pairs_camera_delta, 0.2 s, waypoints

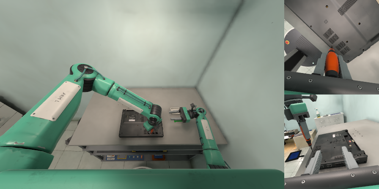R 227 163 731, -99 9 8, -1 -72 69, 50. L 64 242 650, 0 70 72, 81 -42 41, 26. Base. Head 0 46. Camera 758, 0 -69 -72

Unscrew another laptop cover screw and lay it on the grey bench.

R: position x=+0 y=+0 z=+0 | L: position x=+1 y=+0 z=+0 rotation rx=+0.0 ry=+21.1 rz=+21.3 grip=-26 | base forward=+0 left=+0 turn_left=+0.0
